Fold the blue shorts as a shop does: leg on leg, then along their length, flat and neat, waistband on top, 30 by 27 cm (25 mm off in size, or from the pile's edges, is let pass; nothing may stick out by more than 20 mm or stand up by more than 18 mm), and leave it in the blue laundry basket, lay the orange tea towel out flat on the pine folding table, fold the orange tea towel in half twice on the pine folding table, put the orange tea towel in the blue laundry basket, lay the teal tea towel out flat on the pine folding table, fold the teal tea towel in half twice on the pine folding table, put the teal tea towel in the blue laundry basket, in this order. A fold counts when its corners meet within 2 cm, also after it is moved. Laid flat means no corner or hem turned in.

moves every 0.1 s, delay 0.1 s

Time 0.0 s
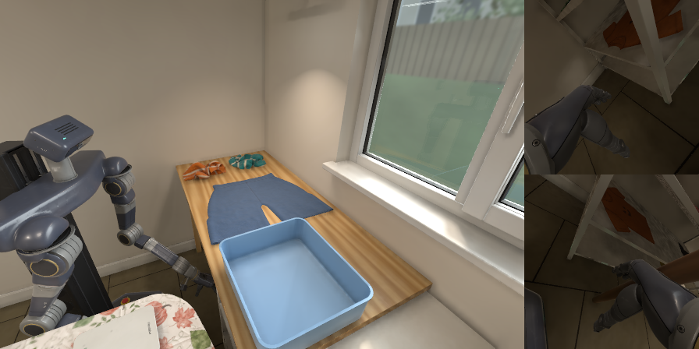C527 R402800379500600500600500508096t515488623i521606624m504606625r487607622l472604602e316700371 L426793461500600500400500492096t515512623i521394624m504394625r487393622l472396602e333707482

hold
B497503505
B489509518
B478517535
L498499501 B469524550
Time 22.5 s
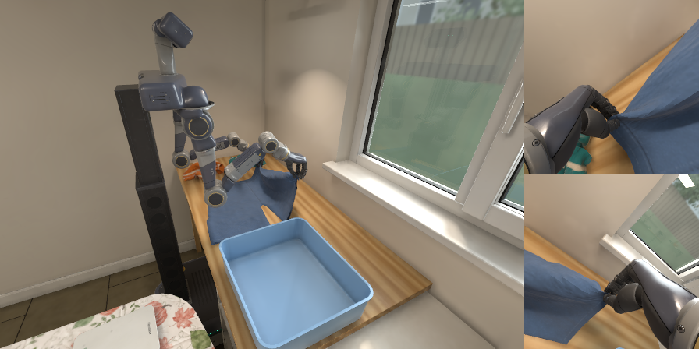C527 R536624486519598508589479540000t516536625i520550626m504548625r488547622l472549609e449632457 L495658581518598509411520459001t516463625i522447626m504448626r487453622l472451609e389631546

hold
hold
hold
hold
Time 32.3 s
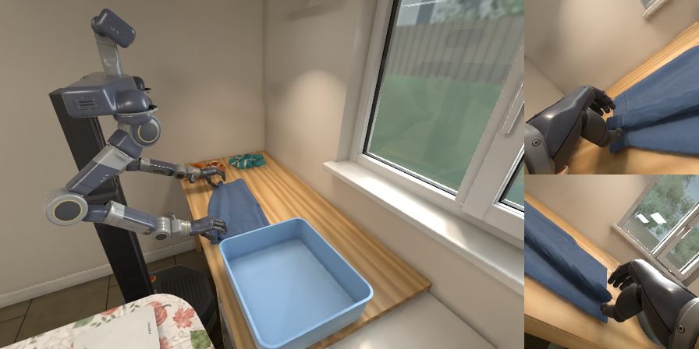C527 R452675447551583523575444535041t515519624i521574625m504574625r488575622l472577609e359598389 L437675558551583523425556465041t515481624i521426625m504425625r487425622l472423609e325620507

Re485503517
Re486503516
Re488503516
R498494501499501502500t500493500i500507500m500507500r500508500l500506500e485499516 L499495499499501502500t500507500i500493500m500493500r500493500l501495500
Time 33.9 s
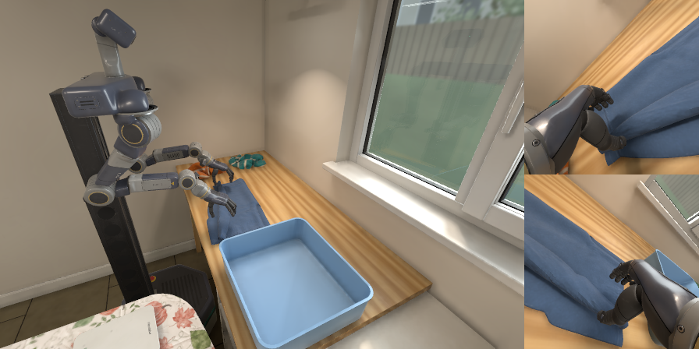C527 R455666471502600500597498523070t515504624i521589625m504589625r487590622l472591608e356617436 L446666542501600501403501477071t515496624i521411625m504411625r487410622l472409609e343631530

R510512509497504514500 L511511495497504513500
R507517506497504513500 L507517496497504512500
R500521502498503510500 L499521497498503510500
R495519499499501507500 L494519498499502507500
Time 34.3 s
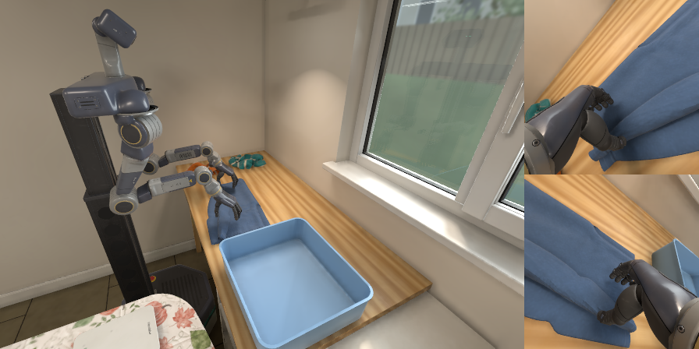C527 R458673474482598497597518516070t515504624i521589625m504589625r487590622l472591608e371626437 L448673540482598497403482483071t515496624i521411625m504411625r487410622l472409609e355632531

R494510499 L495510499
R497502499
L499499499500499500500
R500500500
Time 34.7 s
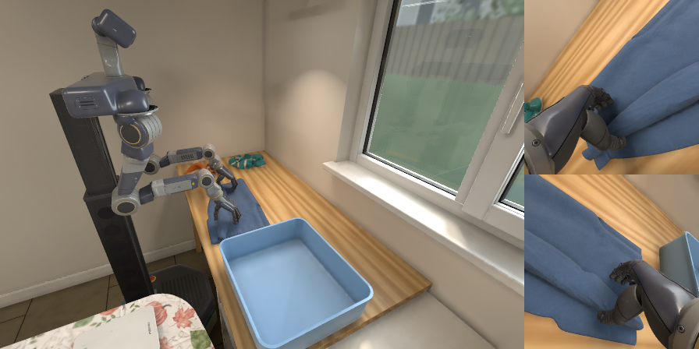C527 R456676473479598497596521516070t515504624i521589625m504589625r487590622l472591608e371626437 L447676540480598497404479484071t515496624i521411625m504411625r487410622l472409609e356632531

L500500500
R498500499 L497500500
R493502497 L492502498
R488503496 L488503497
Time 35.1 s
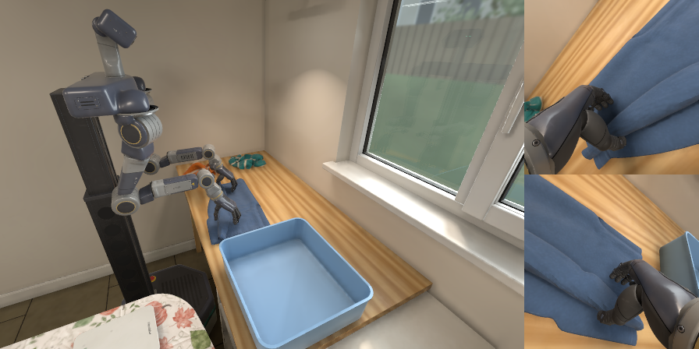C527 R455676473480598497596521516070t515504624i521589625m504589625r487590622l472591608e370625437 L446676540479598497404479483071t515496624i521411625m504411625r487410622l472409609e354632531

R486502495 L487502497
R487500495 L486501497
R487500495500499500500 L487500497
R487500495e489493494 L487499497
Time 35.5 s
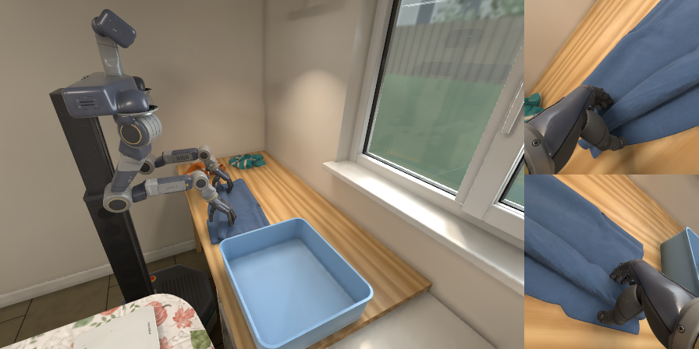C527 R450677471480598497596521517070t515504624i521589625m504589625r487590622l472591608e363622437 L440677539480598497404479483071t515496624i521411625m504411625r487410622l472409609e348632530

R487500495e490494491 L487499497
R487499494500499500500e490493492 L487499497
R487499494 L487499497
R487499495499499500500 L486499497
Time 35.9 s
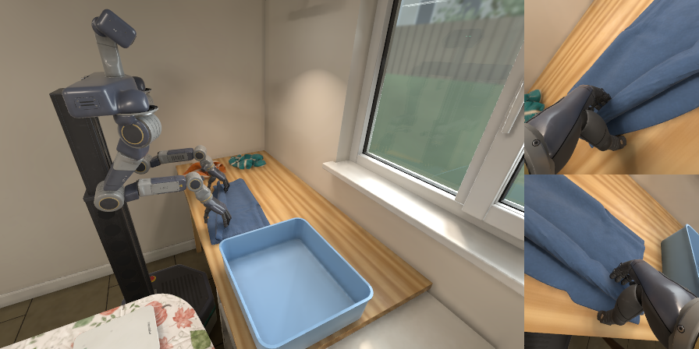C527 R444677469480598496596521518070t515504624i521589625m504589625r487590622l472591608e358618434 L434677538480598497404479483071t515496624i521411625m504411625r487410622l472409609e343631530

R487499495 L486499497
R486499495500499500500 L487499497
R487499495 L487499497
R488499495500499500500 L487499497
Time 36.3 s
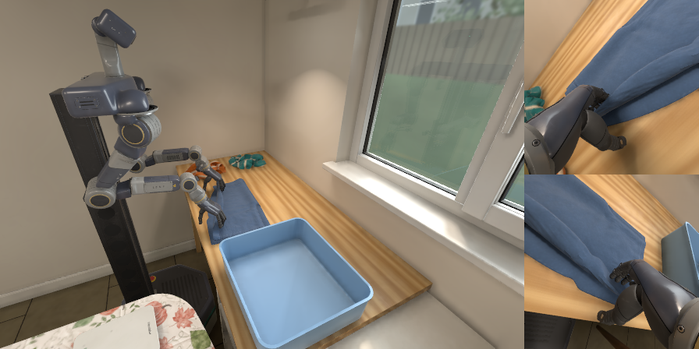C527 R438677467480598496596521519070t515504624i521589625m504589625r487590622l472591608e352614433 L429677537480598497404479483071t515496624i521411625m504411625r487410622l472409609e337629530

R487499495500498500500 L487499497
R487499494 L487498497
R488498494500499500500 L486498496
R487498495 L486498496
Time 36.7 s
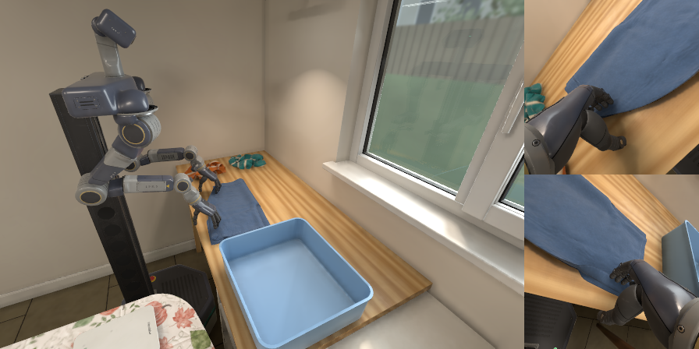C527 R433676465480598495595521521070t515504624i521589625m504589625r487590622l472591608e348609431 L423676535480598497404479483071t515496624i521411625m504411625r487410622l472409609e331627530

R487498495500499500500 L487498497
R490498496500499500500 L489498498
R495499498 L494499499
hold
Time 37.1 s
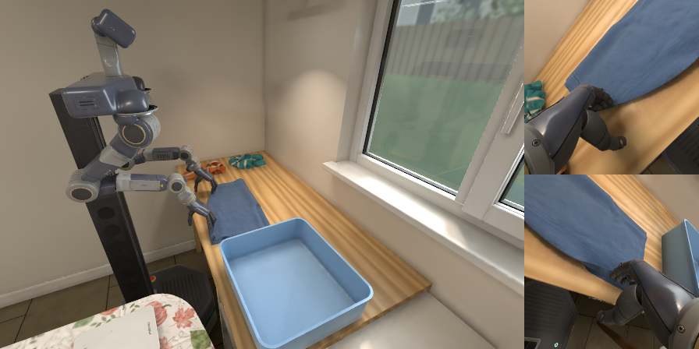C527 R429675463480598495595521523070t515504624i521589625m504589625r487590622l472591608e344606429 L418675535480598497404479483071t515496624i521411625m504410625r487410622l472409609e326625530

hold
hold
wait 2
L500500499
hold
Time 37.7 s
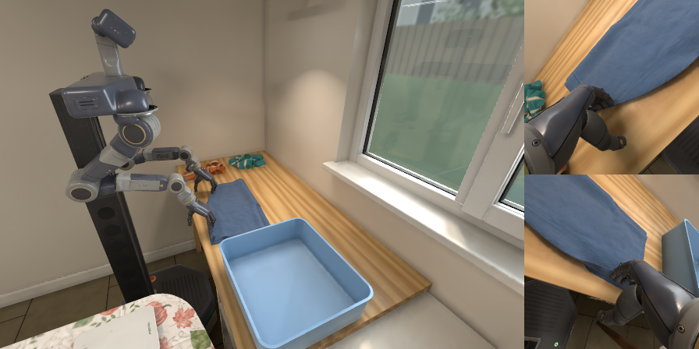C527 R429675463480598495595521523070t515504624i521589625m504589625r487590622l472591608e344605429 L418675535480598497404479483071t515496624i521411625m504410625r487410622l472409609e326625530

hold
R492498496501499499500 L498494499500499499500
R486496492501498498500 L496489498500498497500
R488493491501498496500 L495486498501497496500
R493490492501497495500 L497484499501496496500
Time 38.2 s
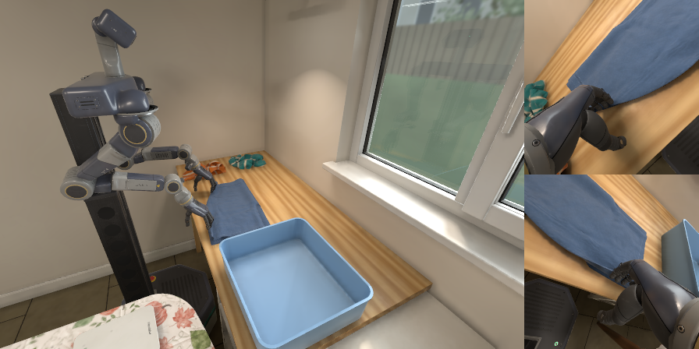C527 R425674462482598496595518525070t515504624i521589625m504589625r487590622l472591608e340599425 L418672534482598496403482481071t515496624i521411625m504410625r487410622l472409609e323624530

R498487494501496495500 L499482501501496496500
R503484495502496495500 L500480502502495495500
R507480497502496495500 L500480502502495495500
R510478497502496495500 L501480503502496495500
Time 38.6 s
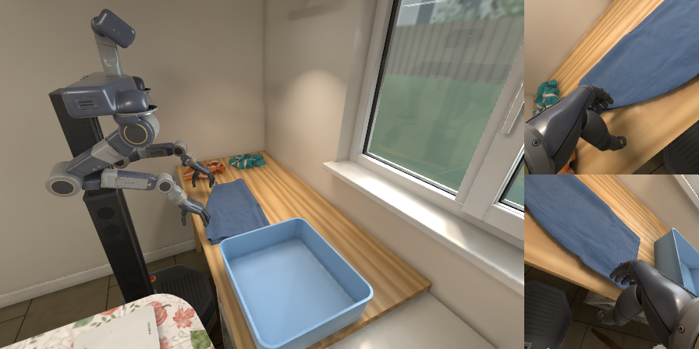C527 R425668459490599497595510530070t515504624i521589625m504589625r487590622l472591608e338594419 L417664535490599498404490474071t515496624i521411625m504410625r487410622l472409609e320622529

R514477499502497495500 L502481504501496495500
R518476500502497496500 L503483505501496495500
R520477500501497496500 L504485505501497496500
R519481501501498497500 L504487504501497497500
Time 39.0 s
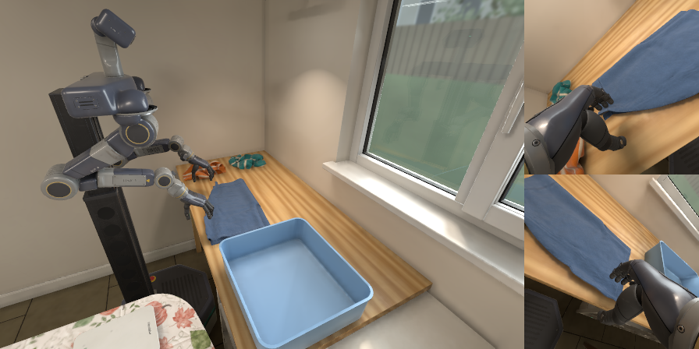C527 R431659459497600499594503535070t515504624i521589625m504589625r487590622l472591608e340595415 L418657537497600499405497469071t515496624i521411625m504410625r487410622l472409609e319621528

R512490501 L503493503501498498500
R504497501500499499500
hold
R499500499500500500500
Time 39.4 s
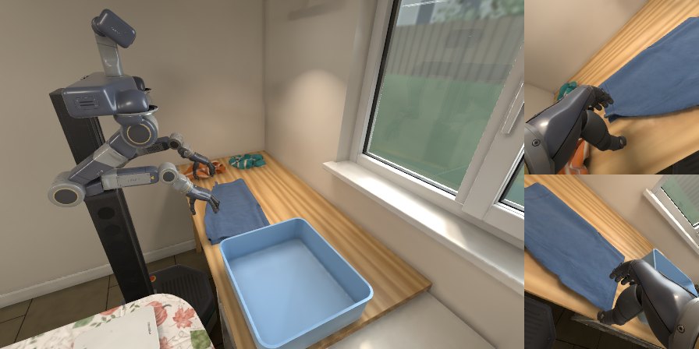C527 R437653459500600500593500537070t515504624i521589625m504589625r487590622l472591608e344600414 L420653538500600500406500466071t515496624i521411625m504410625r487410622l472409609e319622528

hold
hold
R501500498500500501500 L505500506499500501500
R503501496499500502500 L510501512499500502500
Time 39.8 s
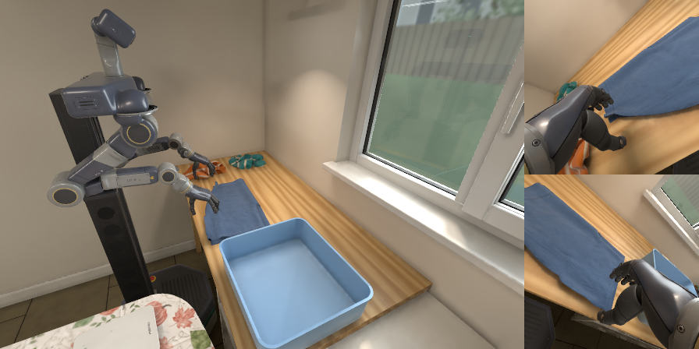C527 R437653459500600500593500537070t515504624i521589625m504589625r487590622l472591608e344600413 L420653538500600500406500466071t515496624i521411625m504410625r487410622l472409609e319622528

R504502494499500503500 L513502515499499503500
R504504493499500503500 L514503517499499503500
R505506493498500503500 L514505519499499503500
R505507493498500503500 L514507519499499503500
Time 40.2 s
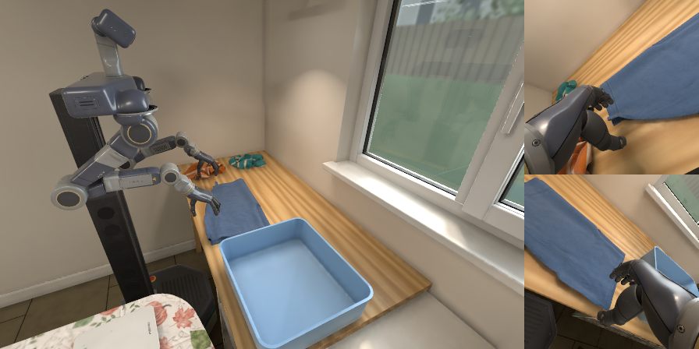C527 R438655456496600499593505537070t515504624i521589625m504589625r487590622l472591608e347604413 L426655545496600498406495465071t515496624i521411625m504410625r487410622l472409609e332628527

R505508492499500504500 L514509517499499503500
R505511492498500504500 L513510516499499504500
R505513492498500504500 L512512514499499504500
R505514492498500504500 L511514511498499504500
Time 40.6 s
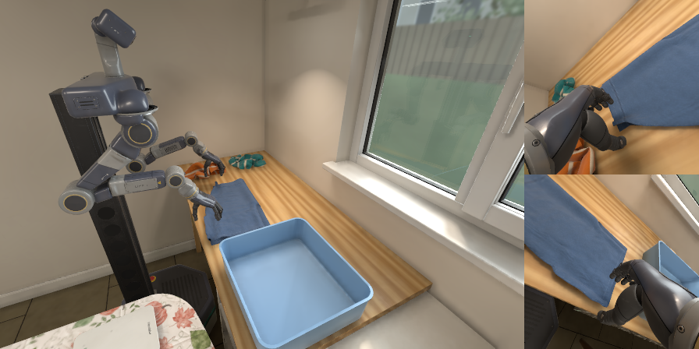C527 R441659453490599496592511537070t515504624i521589625m504589625r487590622l472591608e351609414 L432659552490599496407489464071t515496624i521411625m504410625r487410622l472409609e343631528

R505518492498499504500 L508518510498498504500
R506522492498497504500 L507522509499497504500
R505525493498496504500 L505525506499496504500
R503525493499497503500 L503525503499497503500
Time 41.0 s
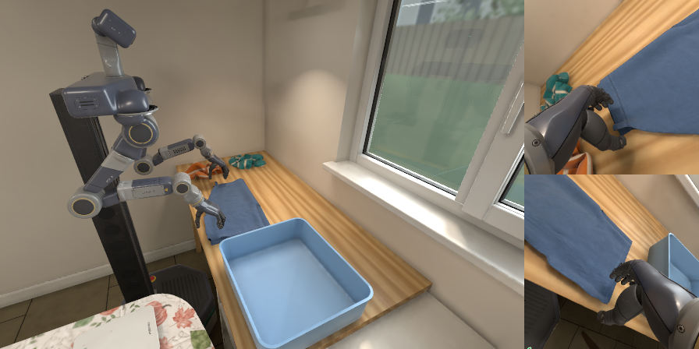C527 R443668449483598493590518539070t515504624i521589625m504589625r487590622l472591608e357614414 L436668556483598493410482461071t515496624i521411625m504410625r487410622l472409609e349632529

R497521493 L495523498499498502500
R491516493499500500500 L487518494
R488510493499500500500 L482510492
R488504493 L481503491
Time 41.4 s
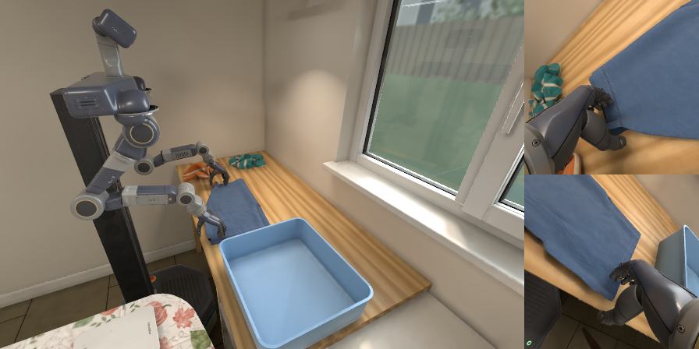C527 R441677446481598491589521541070t515504624i521589625m504589625r487590622l472591608e355612413 L433677555481598491411479459071t515496624i521411625m504410625r487410622l472409609e344631528

R488501494 L482500491
R489500495 L482500492m500501500
R490500496 L483500493
R491500496 L485500493
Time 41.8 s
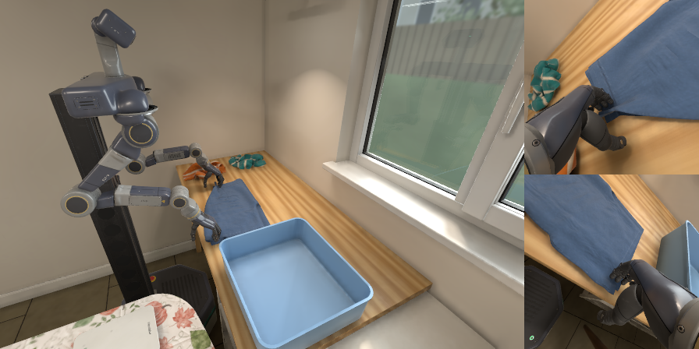C527 R436677444481598491589521540070t515504624i521589625m504589625r487590622l472591608e351607412 L425678552481598491411479459071t515496624i521411625m504410625r487410622l472409609e335629527

R494500498 L491500496
Lm500501500
R500500500
hold
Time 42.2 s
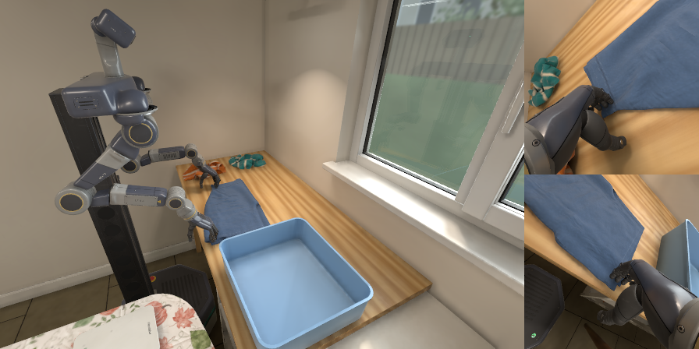C527 R434677443481598491589521540070t515504624i521589625m504589625r487590622l472591608e350606411 L422677551481598491411479459071t515496624i521411625m504410625r487410622l472409609e333628526

hold
R499502500 L499502500m500501500
R499504500 L499503499
R499504499
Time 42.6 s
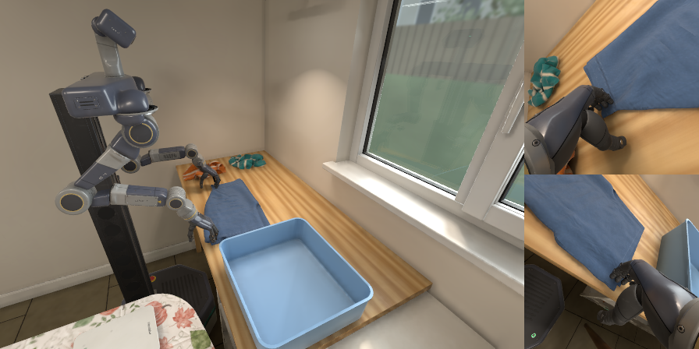C527 R434678443481598491589521540070t515504624i521589625m504589625r487590622l472591608e350606411 L422678551481598491411479459071t515496624i521411625m504410625r487410622l472409609e333628526

R499504499 L499502500
R498504499 Lm500501500
R498504499 L498502500
hold
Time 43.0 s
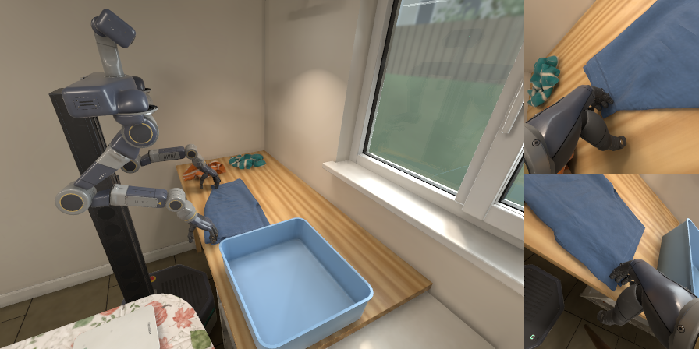C527 R434679443482598491589520541070t515504624i521589625m504589625r487590622l472591608e350606411 L422678551482598491411480459071t515496624i521411625m504411625r487410622l472409609e332628526

Ri500501500 L499503499
hold
R498504499
hold
Rm499502500 L498503500
Rm499502501
Ri500502500
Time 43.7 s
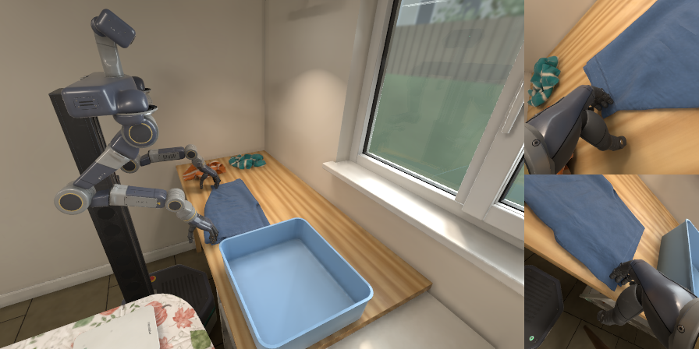C527 R434679443483598492589519541070t515504624i521589625m504589625r487590622l472591608e350606411 L422678551482598492411480459071t515496624i521411625m504411625r487410622l472409609e332628526

Rm500502501
hold
Li500500501m500501501
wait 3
R498496499m500502501 L499494499
R498488499 L499486499i500500499
R498486500 L500483498500501501500
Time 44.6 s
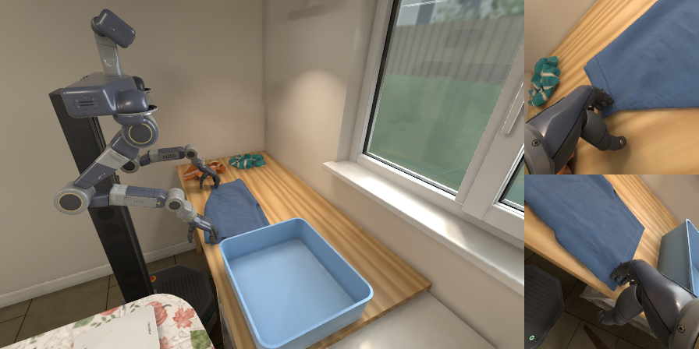C527 R434678443482598491589520541072t515504624i521590625m504591626r487590622l472591608e349605411 L422676550481598491411480459071t515496624i521411626m504411626r487410622l472409609e332628526

R498488501i500499500m500499499 L499485496500503500500
R497491501500501500500m500498499 L497489488500505500500m500499499
R496494502500502500500 L496493480500506500500
R495497504500502500500 L494495470500508500500
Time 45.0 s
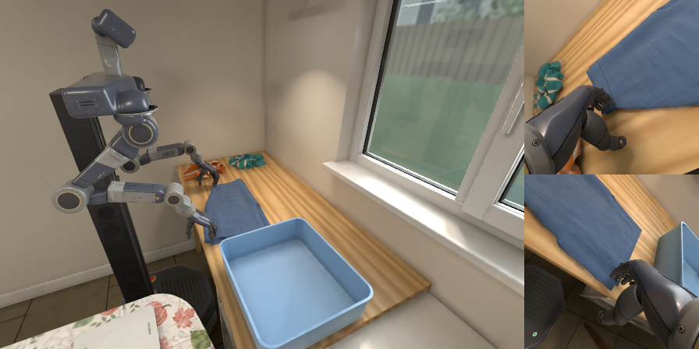C527 R433673443481598491589521540071t515504624i521590625m504590625r487590622l472591608e347604412 L421671547481598493409480464070t515496624i521411625m504411625r487410622l472409609e331627527

R495497505500502500500 L493497463499509500500
R495498505500502500500 L493498461499509500500
R495499505500503500500 L493499461500508500500
R494501506500503500500 L494501460500508500500
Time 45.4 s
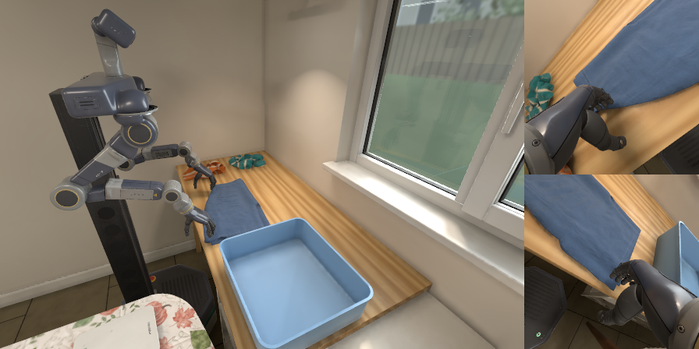C527 R431672445481598492591521537071t515504624i521590625m504589625r487590622l472591608e345602414 L418669531480598495405479476071t515496624i521411625m504410625r487410622l472409609e325625530

R493502506500502500500 L496503461500508500500
R493503506500502500500 L497505465500508500500
R494505506501503500500 L498507469500508500500
R495506505 L499509478499506500500
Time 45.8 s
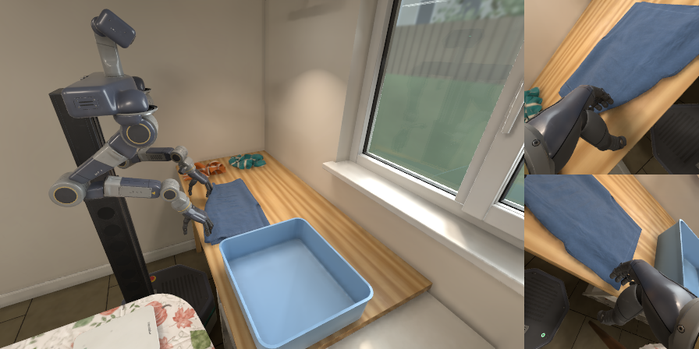C527 R428673448481598493592521533071t515504624i521590625m504589625r487590622l472591608e343601417 L415671515480598498403479488071t515496624i521411625m504410625r487410622l472409609e326625533

R497508503500501500500 L499511487499504500500
R498512501 L499515494500503500500
R499514500 L499517498
R499509500 L499511499
